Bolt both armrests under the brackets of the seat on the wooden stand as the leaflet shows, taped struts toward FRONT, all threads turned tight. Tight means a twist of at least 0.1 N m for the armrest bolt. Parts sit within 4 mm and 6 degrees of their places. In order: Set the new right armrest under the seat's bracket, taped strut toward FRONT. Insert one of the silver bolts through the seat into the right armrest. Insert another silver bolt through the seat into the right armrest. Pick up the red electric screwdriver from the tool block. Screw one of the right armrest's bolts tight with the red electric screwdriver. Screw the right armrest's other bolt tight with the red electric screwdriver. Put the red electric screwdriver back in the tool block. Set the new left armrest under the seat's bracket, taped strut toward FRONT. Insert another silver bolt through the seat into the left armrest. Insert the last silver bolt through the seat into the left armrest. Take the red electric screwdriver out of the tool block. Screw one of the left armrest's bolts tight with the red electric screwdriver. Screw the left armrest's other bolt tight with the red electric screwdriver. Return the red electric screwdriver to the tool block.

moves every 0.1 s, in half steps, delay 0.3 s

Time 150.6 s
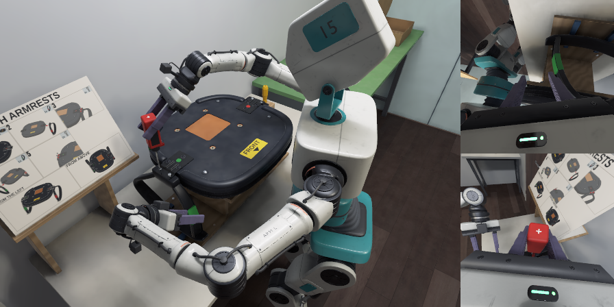C542 R427651442433566464452499588042e520632518 L464707406554566552418528550060e491660332

hold
hold
hold
R502498501
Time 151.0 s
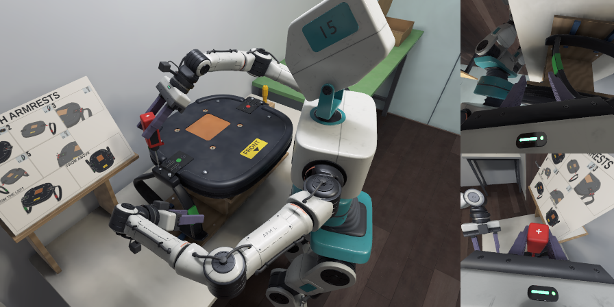C542 R427649441434566464452500588042e520631517 L464707406554566552418528550060e491660332

R502496501
R502490501
R503484499
R508482494
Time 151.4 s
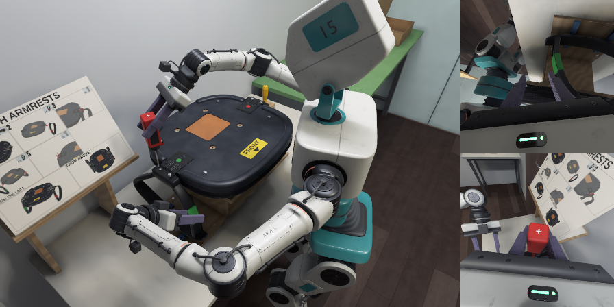C542 R427649441433566464452500588042e520631518 L464707406554566552418528550060e491660332

R516484489500502500500e507484498
R527492482e508482501
R532496479500504500500
R532500479498504499500
